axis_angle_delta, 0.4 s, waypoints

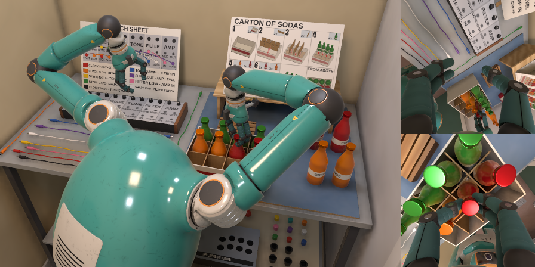R 394 -33 172, 6 -5 -100, -25 -97 4, 13, tips 0 -15 144, 12 14 145, -12 15 146. L 293 353 278, 28 -2 -96, 96 -4 28, 49, tips 0 34 145, 12 -32 147, -12 -33 146. Base. Camera -357 -602 955, 55 54 -63, 69 -72 -2

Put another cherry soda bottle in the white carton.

right position: 0.0 0.0 -0.2; rotation: -0.33 -0.64 -0.69 0.8; gripper: 2.0; thumb: 0.0 -0.4 0.0; index: 0.0 0.4 0.0; middle: 0.0 0.4 0.0
left position: -0.1 -0.1 0.1; rotation: 0.39 -0.14 0.91 0.4; gripper: 4.9; thumb: 0.0 -0.1 0.0; index: 0.0 0.0 0.0; middle: 0.0 0.0 0.0
base: 0.0 0.0 0.0
